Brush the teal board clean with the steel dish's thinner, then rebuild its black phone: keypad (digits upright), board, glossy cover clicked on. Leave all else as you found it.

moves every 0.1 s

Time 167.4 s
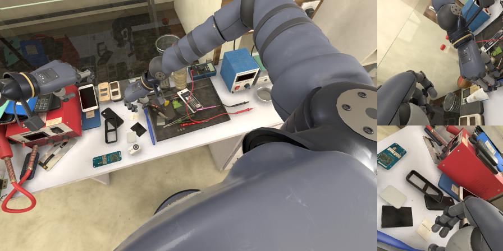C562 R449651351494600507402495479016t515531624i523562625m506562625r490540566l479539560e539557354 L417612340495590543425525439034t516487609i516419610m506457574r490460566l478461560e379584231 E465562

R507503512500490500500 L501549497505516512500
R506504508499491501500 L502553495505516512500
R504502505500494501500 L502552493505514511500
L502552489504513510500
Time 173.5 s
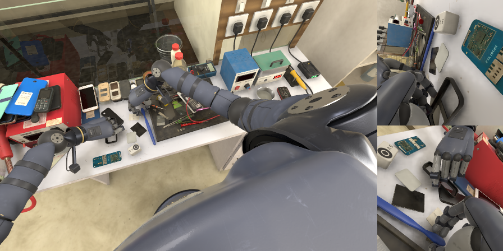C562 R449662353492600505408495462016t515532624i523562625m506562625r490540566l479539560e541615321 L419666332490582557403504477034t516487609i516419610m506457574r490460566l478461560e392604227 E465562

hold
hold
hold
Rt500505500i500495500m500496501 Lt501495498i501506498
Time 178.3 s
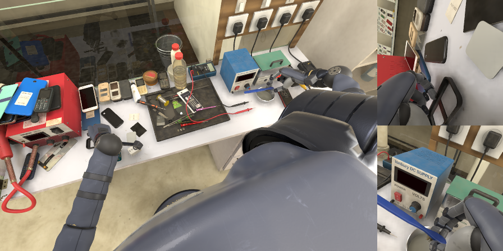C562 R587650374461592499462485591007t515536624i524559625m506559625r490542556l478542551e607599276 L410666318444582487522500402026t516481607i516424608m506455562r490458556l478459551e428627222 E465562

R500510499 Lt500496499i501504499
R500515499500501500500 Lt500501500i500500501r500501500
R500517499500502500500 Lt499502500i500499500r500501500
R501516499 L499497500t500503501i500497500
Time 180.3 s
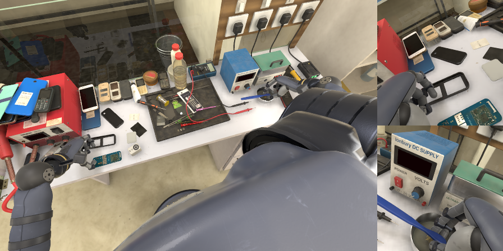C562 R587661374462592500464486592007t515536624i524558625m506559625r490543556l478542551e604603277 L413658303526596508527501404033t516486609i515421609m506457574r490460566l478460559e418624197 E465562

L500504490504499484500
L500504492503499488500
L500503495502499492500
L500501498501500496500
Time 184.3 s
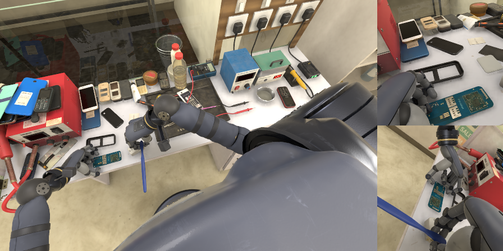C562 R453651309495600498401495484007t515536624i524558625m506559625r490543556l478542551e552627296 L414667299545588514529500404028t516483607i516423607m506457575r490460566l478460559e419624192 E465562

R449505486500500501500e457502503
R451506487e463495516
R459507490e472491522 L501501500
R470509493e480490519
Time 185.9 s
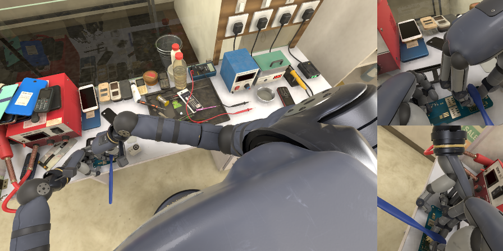C562 R427659302494600499401494484007t515536624i524558625m506559625r490543556l478542551e531625303 L414667299545588514529500404023t517480607i517427607m506457575r490460566l478460559e419624192 E465562

R499509501 Lt500498500i500505500
R499506501 Lt499501500i500501500
R498503504 L500501500t499498499i500503499m500500498r500500499l501500499
R497502507 Lm500500497r500500497l501500498
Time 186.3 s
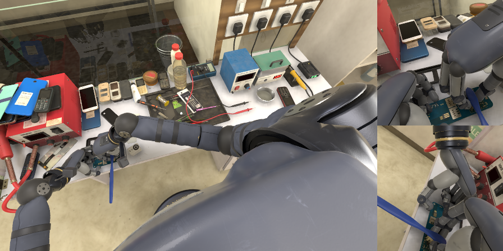C562 R426662303494600499401494485007t515536624i524558625m506559625r490543556l478542551e531625303 L414667299545588514529500404022t517480607i517429607m506457574r490460566l478460559e419624192 E465562

R498501503 Lt500495499i501504499m500500497
R500501497 Li501505499m500500497r500500497l500500498
R502501493 Lm500500497l500500498
R503501493t504515495i498491497 Lt500494498i500506498m500500497r500499498l500500498
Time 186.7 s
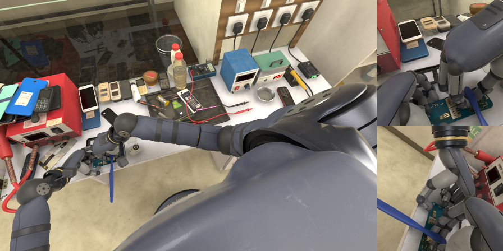C562 R426662303494600499401494485007t514536624i524558625m506559625r490543556l478542551e531625303 L414667299545588514529500404022t517479607i517429607m506456570r490460562l479460556e419624192 E465562

R502501498
R500502504 Lt500493498i501508498m500500497r500499498l500499498
R498502507
R498501508 Lt500492497i501509497m500499498r500499497l500499498
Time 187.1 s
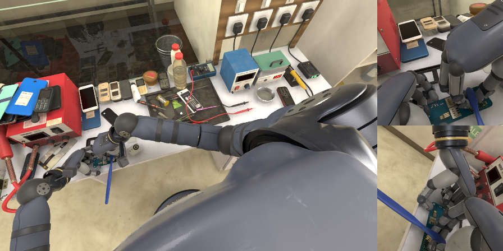C562 R426662303494600499401494485007t517536624i523558625m506558625r490543556l478542551e531625303 L414667299545588514529500404022t517479607i517429607m506456566r490459560l478460554e419624192 E465562

R498501502t500515495
R500501496 Lt500490497i501510497m500499498r500499498l500499498
R502501493
R503501493 Lm500500498r500499498
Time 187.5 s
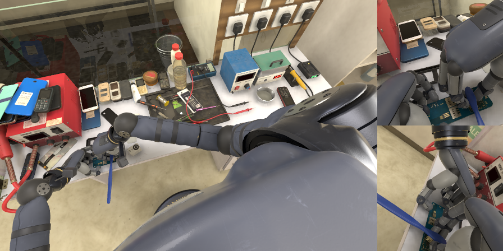C562 R426662303494600499401494485007t515536624i523558625m506558625r490543556l478542551e531625303 L414667299545588514529500404022t517479607i517429607m506455564r490458558l478458552e419624192 E465562

R502502498
R500502504
R499502507
R498501507
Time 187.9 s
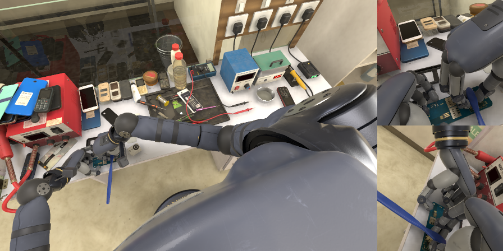C562 R426662303494600498401494485007t516536624i523558625m506558625r490543556l478542551e531625303 L414667299545588514529500404022t517479607i517429607m506455563r490457556l478458551e419624192 E465562

R499501502
R500501496
R502501493
R503501493
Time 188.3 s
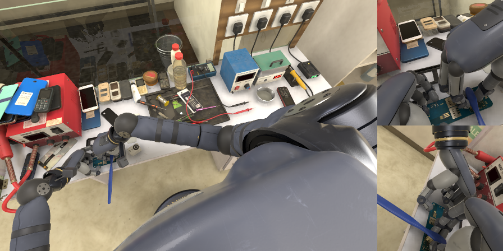C562 R427662302494600499401494485007t515536624i523558625m506558625r490543556l478542551e531625303 L414667299545588514529500404022t517479607i517429608m506455563r490457556l478458551e419624192 E465562

R502502498
R500502504
R499502507
R499501507
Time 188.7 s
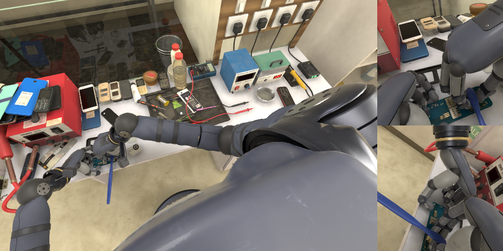C562 R427662303494600498401494485007t516536624i523558625m506558625r490543556l478542551e531625303 L414667299545588514529500404022t517479607i517429607m506455563r490457556l478458551e419624192 E465562

R500501502
R501501497
R503502493
R503502493
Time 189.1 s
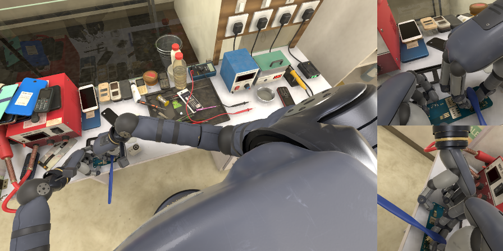C562 R427662302494600499401494485007t515536624i523558625m506558625r490543556l478542551e532625303 L414667299545588514529500404022t517479607i517429608m506455563r490457556l478458551e419624192 E465562

R502502499
R501502504
R500501508
R500501509t500515495i499491497
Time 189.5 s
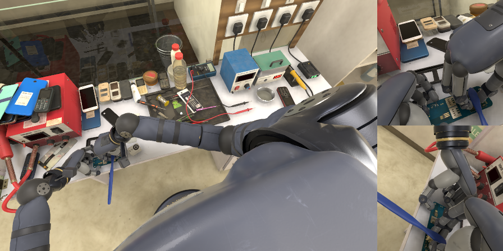C562 R427662303494600499401494485007t516536624i523558625m506558625r490543556l478542551e532625303 L414667299545588514529500404022t517479607i517429608m506455563r490457556l478458551e419624192 E465562

R501502503
R501502496
R502502493
R503501493
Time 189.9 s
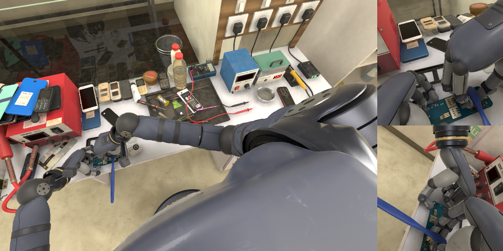C562 R428662302494600499401494485007t514536624i523558625m506558625r490543556l478542551e532625303 L414667299545588514529500404022t517479607i517429608m506455563r490457556l478458551e419624192 E465562

R503502498
R501502504
R500501508
R500501509
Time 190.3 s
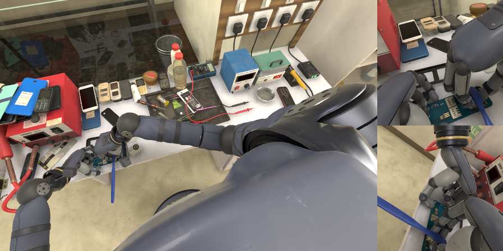C562 R428662303494600499401494485007t515536624i524558625m506558625r490543556l478542551e533625304 L414667299545588514529500404022t517479607i517429608m506455563r490457556l478458551e419624192 E465562

R500501503
R500501496
R502501492
R503501492
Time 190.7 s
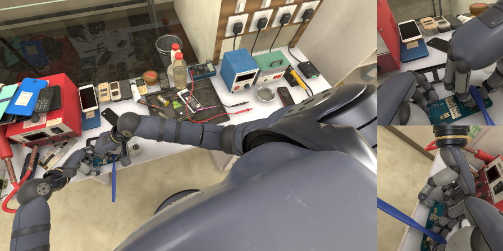C562 R428662303494600499401494485007t514536624i523558625m506558625r490543556l478542551e533625303 L414667299545588514529500404022t517479607i517429608m506455563r490457556l478458551e419624192 E465562

R502502498
R500502504
R500501508
R500501508
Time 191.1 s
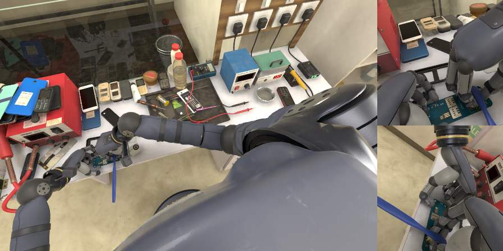C562 R429662304494600499401494485007t515536624i524558625m506558625r490543556l478542551e533625304 L414667299545588514529500404022t517479607i517429608m506455563r490457556l478458551e419624192 E465562

R500501502
R500501496
R502501492
R503501492
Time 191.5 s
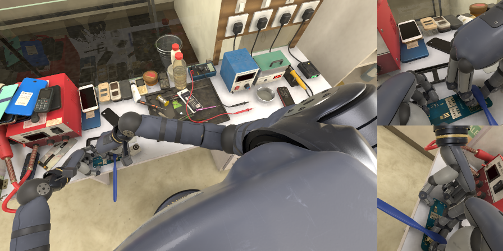C562 R429662303494600499401494485007t514536624i523557625m506558625r490543556l478542551e534625303 L414667299545588514529500404022t517479607i517429608m506455563r490457556l478458551e419624192 E465562

R502501498t503515495
R500501504
R498501508
R498501508
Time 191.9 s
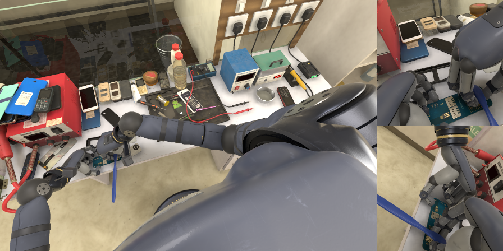C562 R429662304494600499401494485007t516536624i524558625m506558625r490543556l478542551e534625304 L414667299545588514529500404022t517479607i517429608m506455563r490457556l478458551e419624192 E465562

R499501501
R501501495
R502501492
R503501492
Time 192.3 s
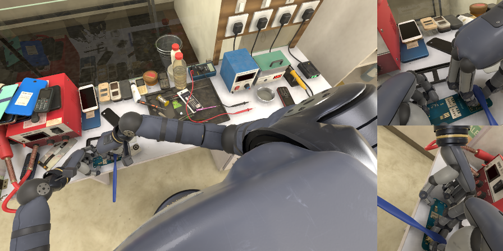C562 R430662303494600499401494485007t515536624i524558625m506558625r490543556l478542551e534625304 L414667299545588514529500404022t517479607i517429608m506455563r490457556l478458551e419624192 E465562

R502501498
R500501504
R498501508
R497501508
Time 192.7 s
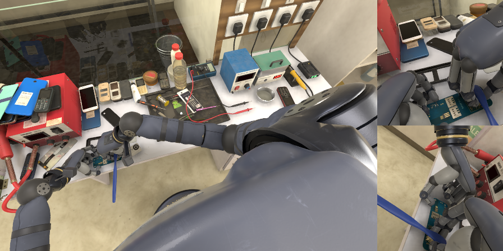C562 R430662304494600499401494485007t515536624i524558625m506558625r490543556l478542551e534625304 L414667299545588514530500404022t517479607i517429608m506455563r490457556l478458551e419624192 E465562

R498502505
hold
hold
R500501497
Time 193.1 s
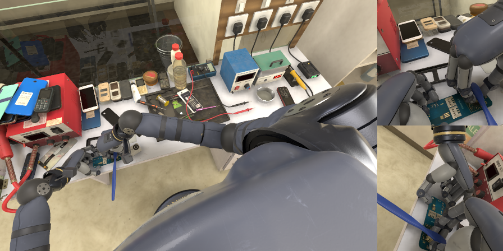C562 R429662305494600498401494485007t516536624i524558625m506558625r490543556l478542551e534624305 L414667299545588514530500404022t517479607i517429607m506455563r490457556l478458551e419624192 E465562

R501501494
R502501491
R503501491
R502501497
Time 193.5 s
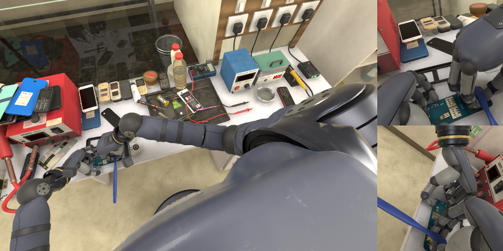C562 R430662303494600499401494485007t515536624i524558625m506558625r490543556l478542551e535625303 L414667299545588514529500404022t517479607i517429608m506455563r490457556l478458551e419624192 E465562

R500501504
R499499505
R499497505
R500491505
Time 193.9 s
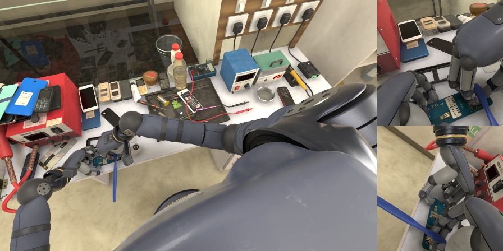C562 R430661304494600499401494485007t516536624i524558625m506558625r490543556l478542551e534625304 L414667299545588514530500404022t517479607i517429608m506455563r490457556l478458551e419624192 E465562

R502485509500499500500
R509484523501498500500
R514486537502497500500
R518491545502497500500 Lt499490496i502510497m500499499l500500499
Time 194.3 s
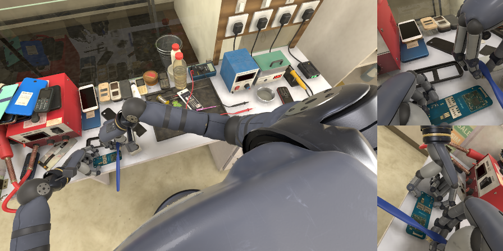C562 R434655314495600500402495482007t516536624i524558625m506558625r490543556l478542551e537621311 L414667299545588514529500404022t517479607i517429608m506455563r490457556l478458551e419624192 E465562

R519494548502497501500
R520497549502496501500
R520500549502496500500
R519504549502497500500e509489515
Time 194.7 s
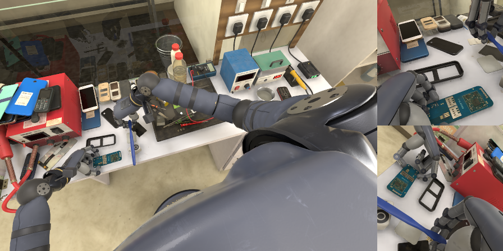C562 R442654336494600503403494477007t515536624i524558625m506558625r490543556l478542551e544615321 L414667299545588514530500404022t517479607i517429608m506454562r490457556l478458551e419624192 E465562

R518507547502497501500e506491511
R515507538501497501500
R511506526501498500500
R506503514
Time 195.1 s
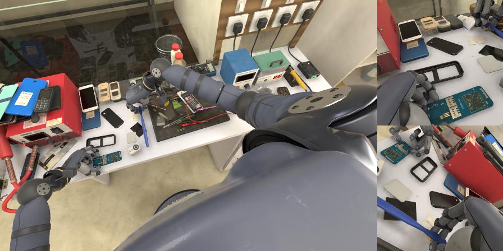C562 R449657353492600505404494472007t515536624i524558625m506558625r490543556l478542551e545612325 L414667299545588514530500404022t517479607i517429608m506454562r490457556l478458551e419624192 E465562

hold
hold
hold
hold
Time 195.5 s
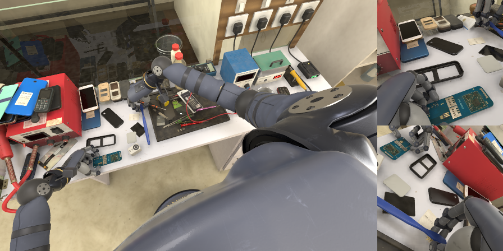C562 R449657354493600505404494473007t515536624i524558625m506558625r490543556l478542551e546612326 L414667299545588514530500404022t517479607i517429608m506454562r490457556l478458551e419624192 E465562

R496498490
R491496479499501500500
R485495467498502500500t500516495m500494498
R481494458498503499500
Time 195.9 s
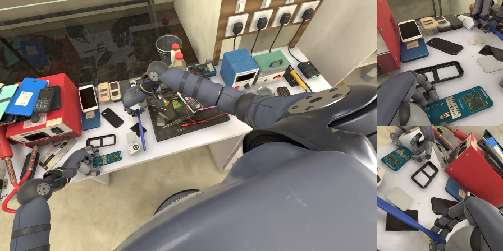C562 R446655345493600504404494474007t515536624i524558625m506558625r490543556l478542551e545613323 L414667299545588514530500404022t517479607i517429608m506454562r490457556l478458551e419624192 E465562

R480495454498503499500
R480497454499503500500
R480500455498503500500t502515494m499492496
R481503454498503499500
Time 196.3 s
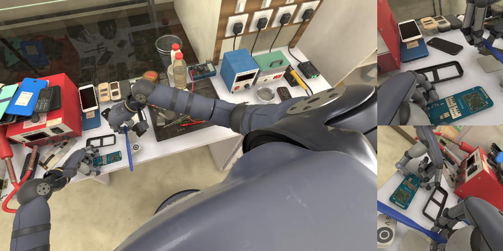C562 R437654325494600502402494479007t514536624i524558625m507559626r490543556l478542551e540619316 L414667299545588514529500404022t517479607i517429608m506454562r490457556l478458551e419624192 E465562

R480505455498503499500
R481508456498503500500
R484510463499503500500
R488512472499502500500
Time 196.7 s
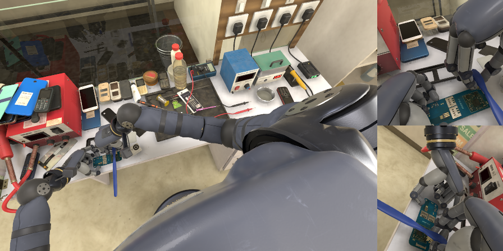C562 R429657306495600500401495484007t515536624i524558625m506558625r490543556l478542551e533623307 L414667299545588514529500404022t517479607i517429608m506454562r490457556l478458551e419624192 E465562

R494512485
R498512495
R500509501
R500505501
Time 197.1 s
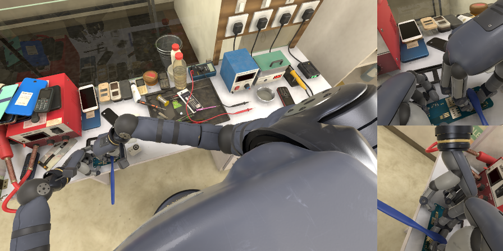C562 R427662302494600499401494484007t515536624i524558625m506558625r490543556l478542551e532625304 L414667299545588514530500404022t517479607i517429608m506454562r490457556l478458551e419624192 E465562

hold
hold
hold
Rt503515495m500493497
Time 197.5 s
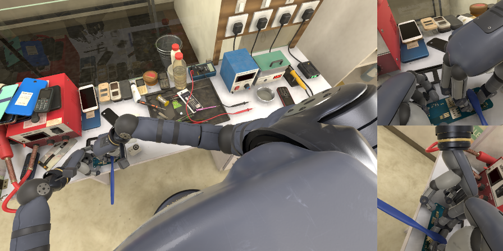C562 R427662302494600499401494484007t515536624i524558625m506558625r490543556l478542551e532625304 L414667299545588514530501404022t517479607i517429608m506454562r490457556l478458551e419624192 E465562

hold
hold
R499502500500500496500
R498502500501500493500
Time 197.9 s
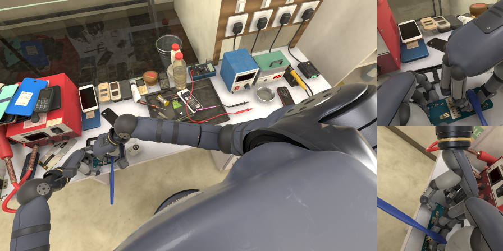C562 R427662302497600499401496484007t515536624i524558625m507558625r490543556l478542551e530624304 L414667299545588514530500404022t516479607i517429608m506454562r490457556l478458551e419624192 E465562

R499502500501500495500
hold
R501502500500500499500
hold
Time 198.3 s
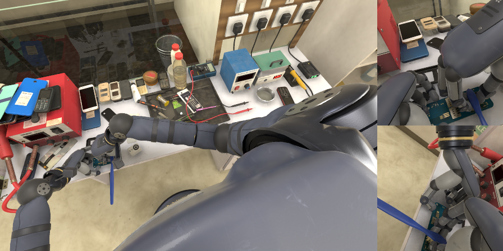C562 R427662302501600500401501485007t515536624i523557625m507558625r490543556l478542551e528624304 L414667299545588514530500404022t516479607i517429608m506454562r490457556l478458551e419624192 E465562

hold
R501501501t503522492i498489495m499491496
R501499500499500500500t503523491i498488495m499490495
R502498499493500501500t503523491i498487495
